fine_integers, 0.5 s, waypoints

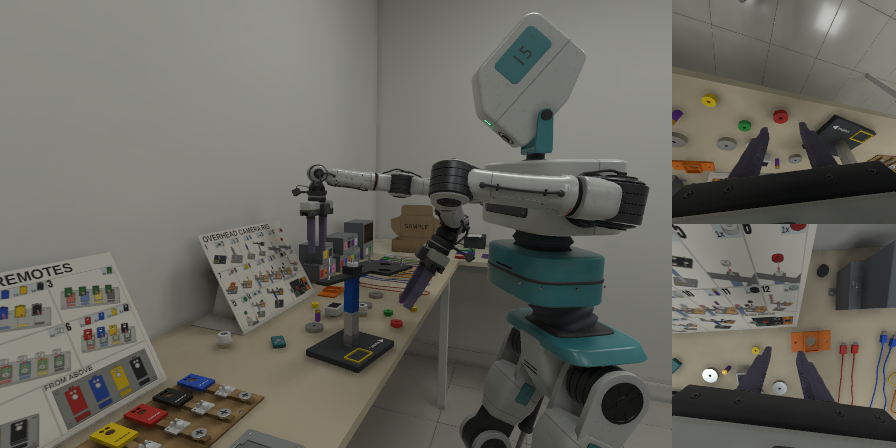R 601 -401 178, 1 0 -100, -66 -76 0, 46. L 362 -105 79, 50 -4 -87, 9 100 1, 56. Base. Camera 658 953 429, -9 -99 -12, -100 9 0
60146,-40111,17826,29426,-10987,90,4601,36225,-10513,7900,1220,26161,-178,5579,0,0,0

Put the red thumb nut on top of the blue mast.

60155,-40083,17804,29431,-10989,84,4543,36292,-11084,5954,1190,26139,-289,5579,8,-8,0
